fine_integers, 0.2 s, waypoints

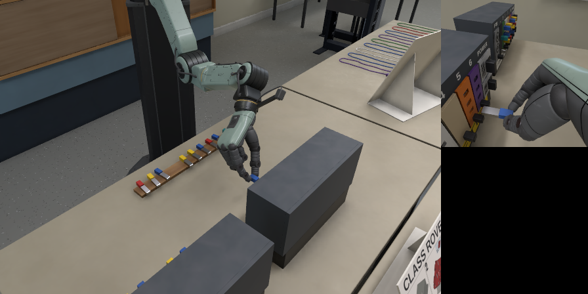R 777 244 121, 42 28 -86, 57 -83 0, 0, tips 20 42 148, 22 69 150, 8 54 76, -14 52 67. Base. Camera 1484 89 754, -79 9 -60, 11 99 0
77674,24399,12133,-27671,-8586,-7465,37,1981,4221,14819,2164,6918,14982,797,5419,7596,-1375,5170,6723,0,0,0

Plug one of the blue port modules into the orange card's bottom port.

78249,24881,12126,-27642,-8559,-7572,0,2180,5854,14300,2436,5308,14368,793,5431,7603,-1373,5174,6715,14,0,3
